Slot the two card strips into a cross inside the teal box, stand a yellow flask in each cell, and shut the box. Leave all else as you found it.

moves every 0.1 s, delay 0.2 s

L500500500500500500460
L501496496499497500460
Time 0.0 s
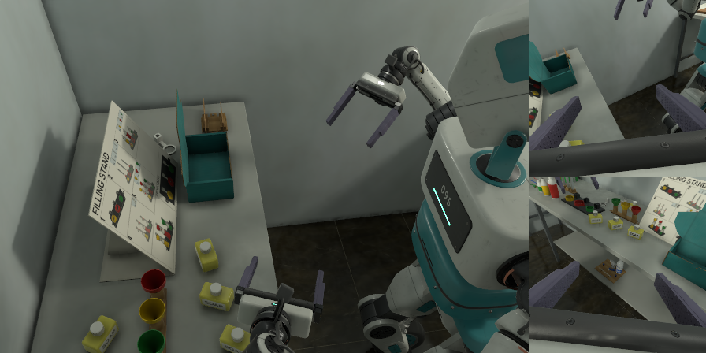C546 R556709490439550439431504572128e649725512 L511712385519542589597504477128e563711300

L501489489498494500460
L502481481496490500500
L503475475495486500460
L503473472495484500460
L503472472495484500469
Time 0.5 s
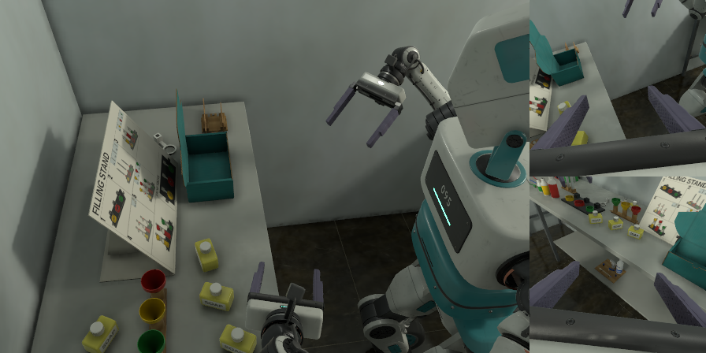C546 R556709490439550439431504572128e649725512 L511704378505547588600504492083e569707291

L503473472494484500500
L503474473494483499500
L503476475495483498500
L502477475495484498500
L502477475495484498500
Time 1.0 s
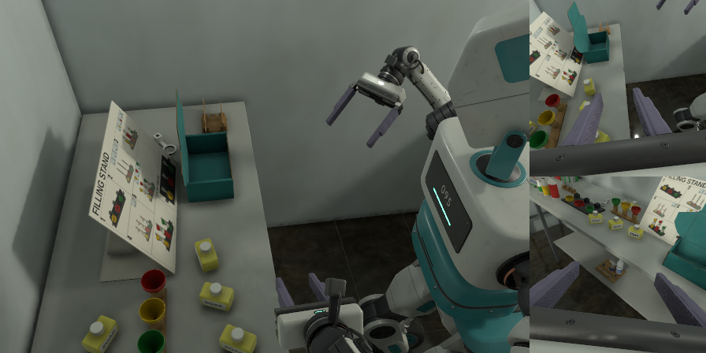C546 R556709490439550439431504572128e649725512 L513689363478556580597503524052e580696278

L503477475495484498500
L503477475495484497500
L503477474495483496500
L504477473495483496500
L505476473496484497500
